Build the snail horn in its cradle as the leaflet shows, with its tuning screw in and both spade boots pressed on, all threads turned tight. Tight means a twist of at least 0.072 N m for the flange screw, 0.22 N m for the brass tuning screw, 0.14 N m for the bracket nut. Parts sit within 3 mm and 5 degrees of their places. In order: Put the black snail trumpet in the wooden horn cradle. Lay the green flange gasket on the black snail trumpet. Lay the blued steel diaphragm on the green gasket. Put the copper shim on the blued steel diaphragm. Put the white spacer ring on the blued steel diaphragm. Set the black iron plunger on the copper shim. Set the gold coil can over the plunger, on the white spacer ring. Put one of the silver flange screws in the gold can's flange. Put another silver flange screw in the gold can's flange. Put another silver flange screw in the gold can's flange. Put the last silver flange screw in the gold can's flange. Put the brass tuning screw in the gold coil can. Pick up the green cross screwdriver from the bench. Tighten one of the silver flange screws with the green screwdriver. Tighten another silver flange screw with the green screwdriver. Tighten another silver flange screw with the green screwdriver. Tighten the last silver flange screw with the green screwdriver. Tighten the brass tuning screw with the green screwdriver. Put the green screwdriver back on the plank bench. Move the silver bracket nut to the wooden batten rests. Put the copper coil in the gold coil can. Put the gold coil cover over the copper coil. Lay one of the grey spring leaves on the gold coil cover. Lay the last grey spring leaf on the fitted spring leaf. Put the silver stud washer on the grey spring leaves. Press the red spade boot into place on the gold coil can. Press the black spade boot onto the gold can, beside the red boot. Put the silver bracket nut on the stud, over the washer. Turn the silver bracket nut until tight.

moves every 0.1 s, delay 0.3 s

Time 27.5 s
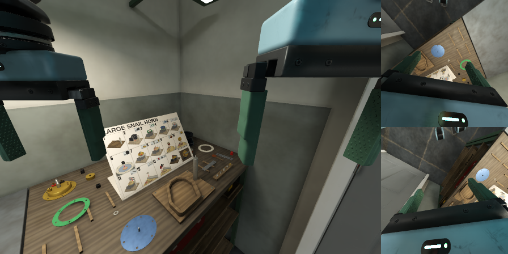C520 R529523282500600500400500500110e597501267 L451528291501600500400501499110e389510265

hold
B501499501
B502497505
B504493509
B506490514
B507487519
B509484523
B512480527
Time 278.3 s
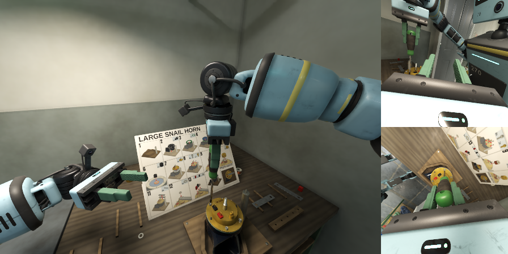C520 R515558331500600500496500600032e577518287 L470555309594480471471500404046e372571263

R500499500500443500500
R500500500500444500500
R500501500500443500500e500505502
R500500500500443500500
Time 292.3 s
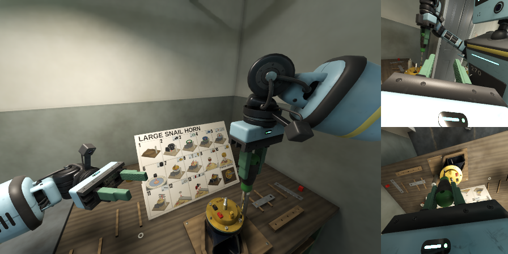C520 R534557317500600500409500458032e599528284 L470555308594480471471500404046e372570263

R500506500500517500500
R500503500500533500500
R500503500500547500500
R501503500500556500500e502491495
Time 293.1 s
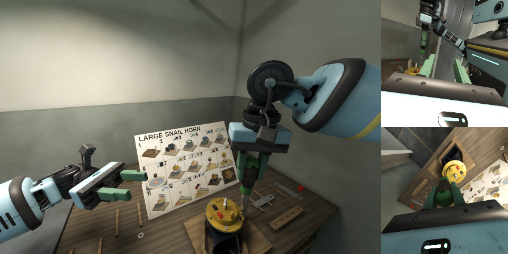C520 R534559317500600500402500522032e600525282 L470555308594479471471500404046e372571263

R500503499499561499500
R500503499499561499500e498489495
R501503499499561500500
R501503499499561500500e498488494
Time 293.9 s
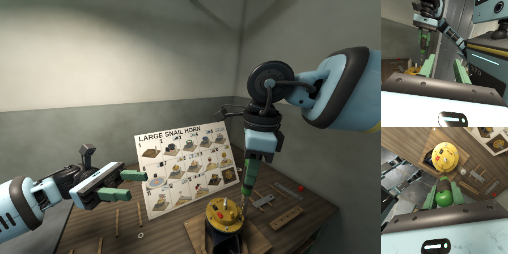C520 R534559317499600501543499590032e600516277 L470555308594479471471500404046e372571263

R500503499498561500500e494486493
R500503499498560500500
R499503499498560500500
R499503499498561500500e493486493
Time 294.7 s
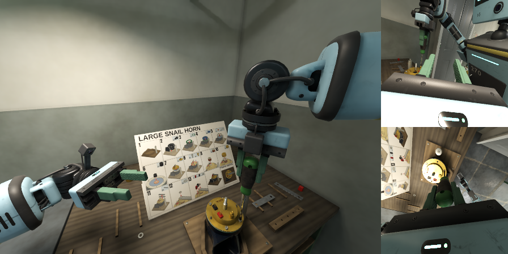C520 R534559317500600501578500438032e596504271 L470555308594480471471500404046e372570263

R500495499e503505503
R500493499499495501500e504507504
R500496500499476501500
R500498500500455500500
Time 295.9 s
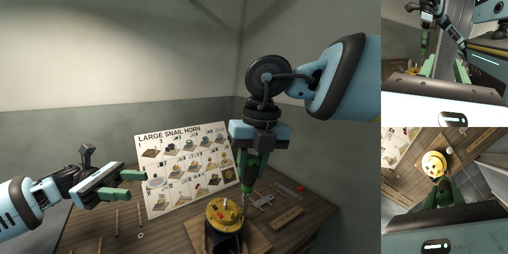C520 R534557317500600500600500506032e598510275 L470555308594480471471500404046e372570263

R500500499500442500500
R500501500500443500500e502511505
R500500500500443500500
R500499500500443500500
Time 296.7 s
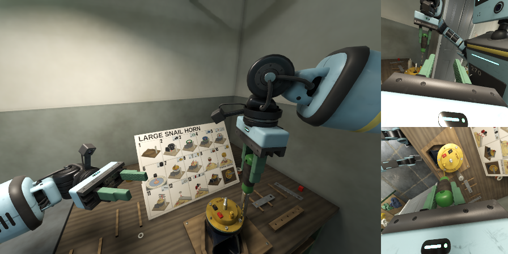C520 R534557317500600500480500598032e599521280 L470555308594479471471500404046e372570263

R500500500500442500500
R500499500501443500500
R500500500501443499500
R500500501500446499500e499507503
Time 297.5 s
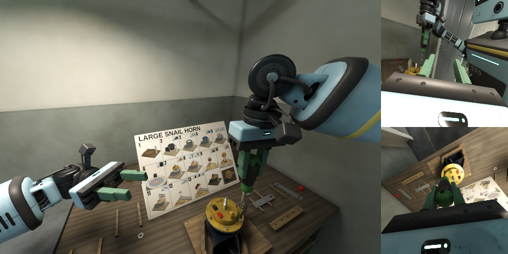C520 R534557317500600500405500469032e599529284 L470555308594480471471500404046e372570263

hold
R499501500e502495497
R500505500
R500508500500502500500
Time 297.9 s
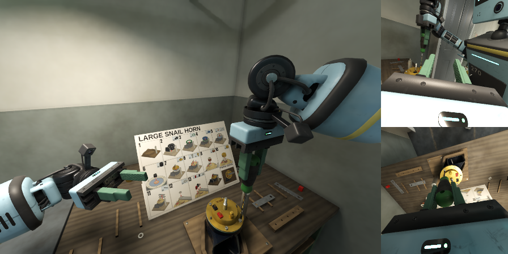C520 R534557317500600500409500459032e599529284 L470555308594480471471500404046e372570263

R500507500500516500500
R500502500500532500500
R500502500499547500500e502493496
R500502500499556500500
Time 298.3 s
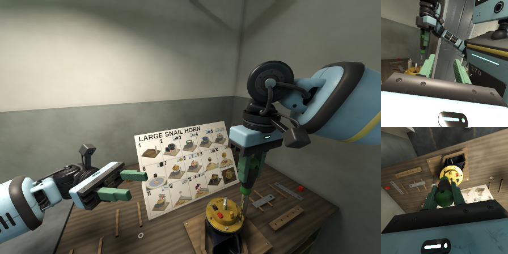C520 R534559317500600500407500463032e599529284 L470555308594480471471500404046e372571263

R500502500500560500500
R500502499500560500500e501490495
R501502500499560500500
R501502500499560500500e501489494
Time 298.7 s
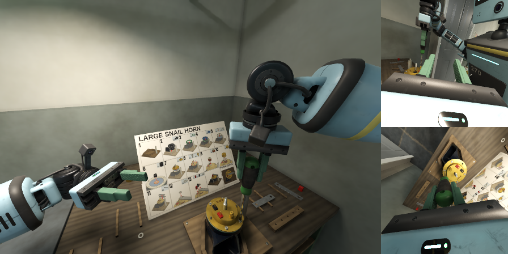C520 R534559317500600500405500533032e600526282 L470555308594479471471500404046e372571263

R500502499499561500500
R500503499499561499500
R500503499499560499500e498488495
R500503499499559500500
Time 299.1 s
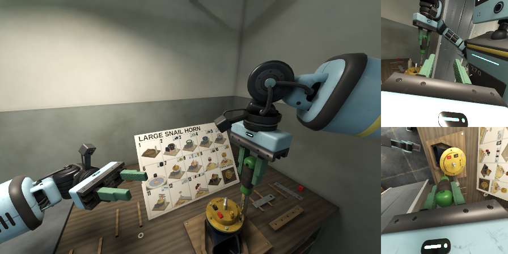C520 R534559317499600501466499594032e600522280 L470555308594479471471500404046e372570263

R500503499498560500500
R500503500498560500500e496488494
R500503499498560500500
R500503499498560500500
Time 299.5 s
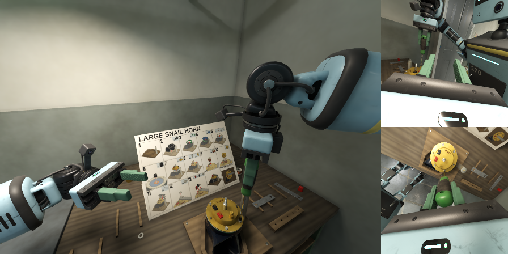C520 R534559317500600501562499578032e600516277 L470555309594480471471500404046e372571263

R500503499498560500500e495486494
R500503499498560500500
R499503499498560500500
R499503499498560500500e493487493
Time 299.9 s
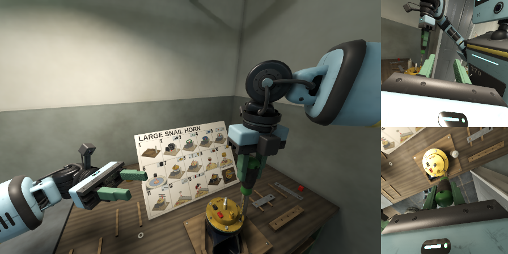C520 R534559317500600501599500512032e599511275 L470555308594479471471500404046e372570263

R499503499498560501500
R500503499499556501500
R499500499499531500500
R499497499499506500500
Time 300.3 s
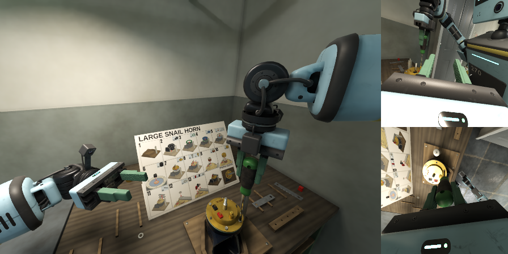C520 R534559317500600501571500430032e596505272 L470555308594479471471500404046e372570263

R499494499e502505503
R500493499499494501500e504508505
R501496500499476500500e504509506
R500498500500455500500e504511507
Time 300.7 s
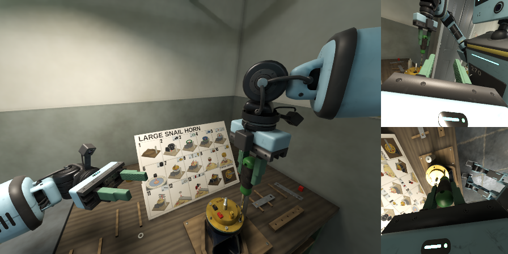C520 R534558317501600500542500409032e595502269 L470555308594479471471500404046e372570263

R499500500501445500500
R500500500500444500500
R501500500500443500500
R500500500500443500500e503511506
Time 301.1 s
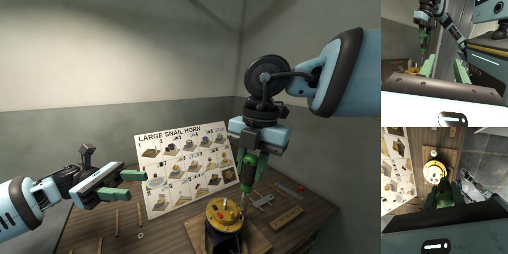C520 R534557317500600500577500437032e597506272 L470555308594480471471500404046e372570263

R500500500501442500500
R500500500501443500500
R500500500500443500500e502511506
R500500500500443500500
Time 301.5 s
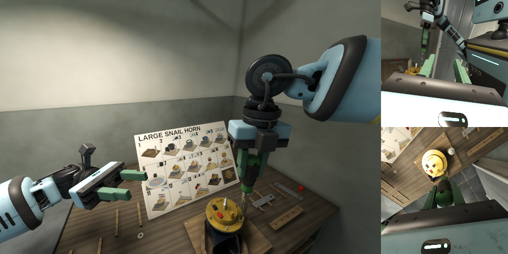C520 R534557317500600500599500517032e598512275 L470555308594480471471500404046e372570263

R500500500500443500500
R501500500500443499500e501510505
R500500500501443500500
R500500500500442500500
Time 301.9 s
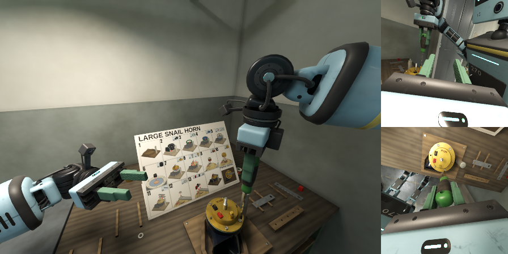C520 R534557317500600500552500585032e599517278 L470555308594480471471500404046e372570263

R500500500500443500500e499509505
R500500500500443500500
R500500500500443499500
R500500500500442499500e499508504
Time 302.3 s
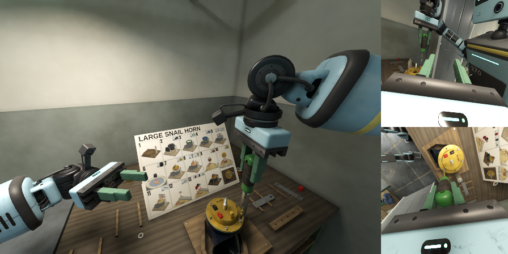C520 R534557317500600500469500595032e600522281 L470555308594480471471500404046e372570263

R500500500500443500500
R500499500500443500500
R500500500500443500500
R500500500501447500500e500506502
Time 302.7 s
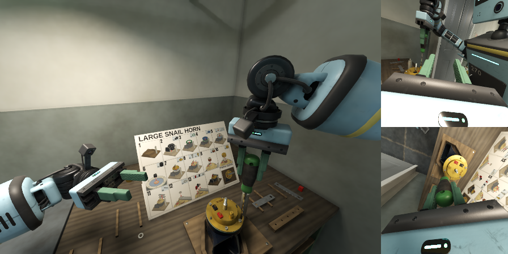C520 R534557317500600500408500539032e599526283 L470555308594480471471500404046e372571263

R500500500501467500500
R500499500500488500500
hold
hold
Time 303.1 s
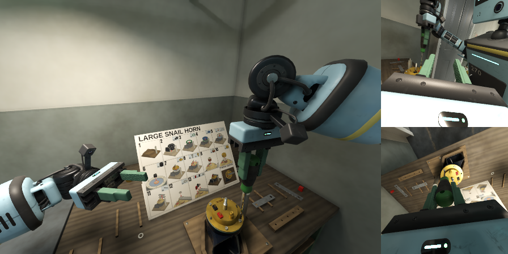C520 R534557317500600500407500462032e599530284 L470555308594479471471500404046e372570263

R500501500
R500503500e501496498
R500507500
R500508500500502500500
R500506500500516500500
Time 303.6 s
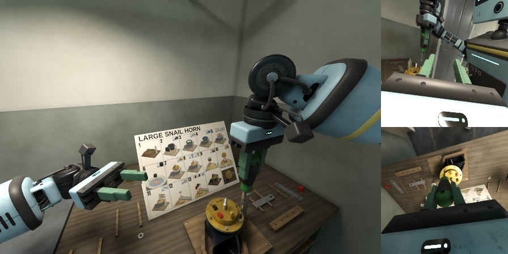C520 R534557317500600500409500458032e599530284 L470555308594479471471500404046e372570263

R500503500499533500500
R500503500499547500500e501493497
R500503500499556500500
R500503500499560500500
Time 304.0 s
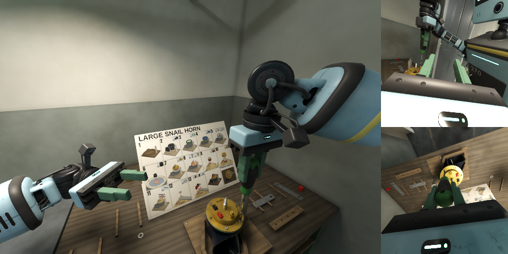C520 R534559317500600500405500467032e599529284 L470555308594480471471500404046e372570263

R500503500499560500500e501490495
R500503500499560500500
R500503499499561500500
R500503499499561500500e500489495
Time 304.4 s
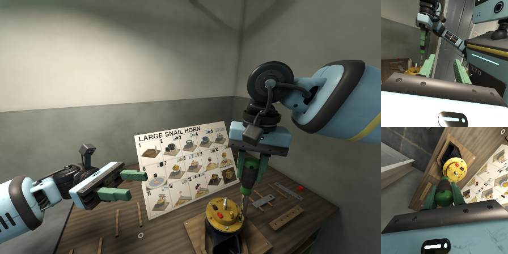C520 R534559317499600500415499553032e600525282 L470555308594480471471500404046e372571263

R500503499499560500500
R500503499499561500500
R500503500499561500500e498489495
R500503500498560500500
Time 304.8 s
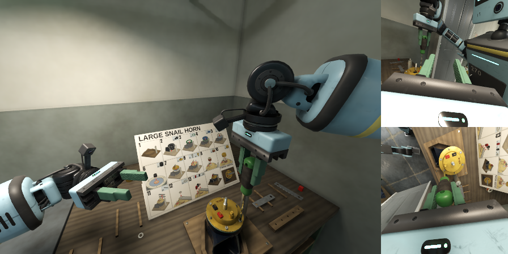C520 R534559317499600501477499597032e600521280 L470555308594479471471500404046e372570263

R500503499498560500500
R500503499499560500500e497488494
R499503499499561500500
R499503499499561500500
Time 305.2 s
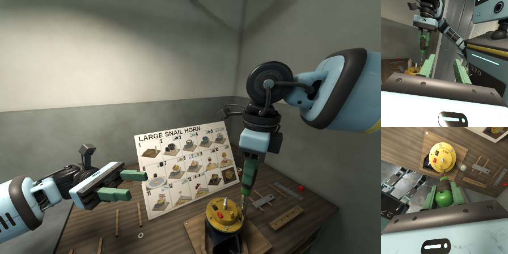C520 R534559317500600501562499579032e600517278 L470555308594479471471500404046e372571263

R500504500499561501500e497487493
R500504500498560501500e495486493
R499504500499560501500e494486493
R499504500499561500500e494487493
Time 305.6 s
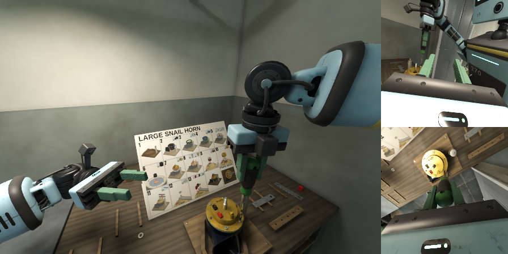C520 R534559317501600502600499501032e599511275 L470555308594479471471500404046e372570263

R499503500499556501500e494488493
R500501500499532501500
R499498500499506500500e497494496
R499495500
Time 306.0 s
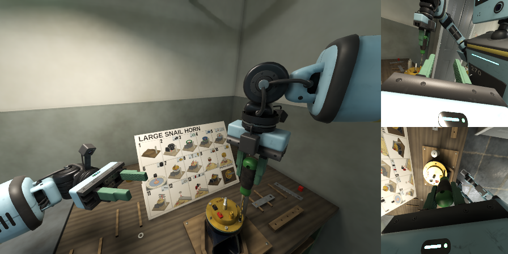C520 R534559317501600501564500423032e596505272 L470555308594480471471500404046e372571263

R499493499500495500500
R500495499500476500500
R501498500500455500500
R501500501500445500500e506512507
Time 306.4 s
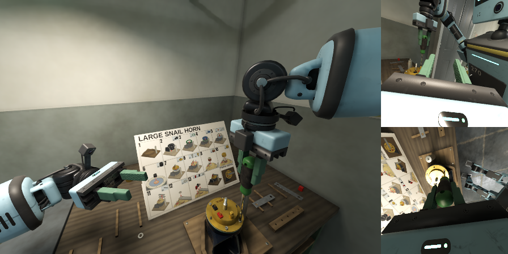C520 R534558317501600500542500409032e595502270 L470555308594479471471500404046e372570263

R500500500500443500500
R499500499500443500500
R500500500500443500500
R501500500501443500500e504511506
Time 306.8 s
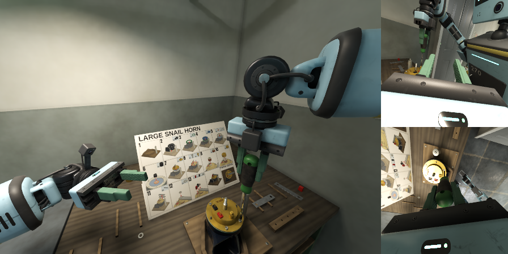C520 R534557317500600500584500445032e596506272 L470555308594480471471500404046e372570263

R500500500500443500500
R500500500500443500500
R500500500500442500500e502512506
R500500500500443500500
